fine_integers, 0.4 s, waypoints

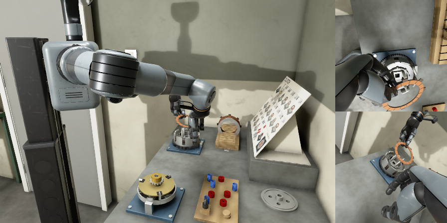R 477 -204 166, 0 -6 -100, 23 97 -6, 13, tips 17 26 124, 25 67 125, 6 43 75, -13 40 67. L 527 103 159, 5 -95 -32, 2 -32 95, 0, tips 17 -41 123, 24 -55 124, 6 -54 124, -14 -43 56. Base. Camera 194 -963 524, 22 93 -30, 97 -23 -1
47710,-20394,16578,3606,31123,-893,1285,1692,2567,12372,2530,6672,12510,560,4331,7460,-1309,4012,6694,52664,10252,15874,18956,554,355,0,1709,-4117,12268,2419,-5478,12420,560,-5387,12411,-1358,-4298,5626,0,0,0

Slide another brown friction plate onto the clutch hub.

45311,-34212,12486,5291,30953,-328,1293,1716,2576,12352,2579,6682,12515,560,4332,7470,-1310,4010,6724,52667,10352,15852,18948,576,377,0,2245,-6931,10799,2320,-3835,11674,560,-4074,11638,-1349,-4307,5628,1,0,3
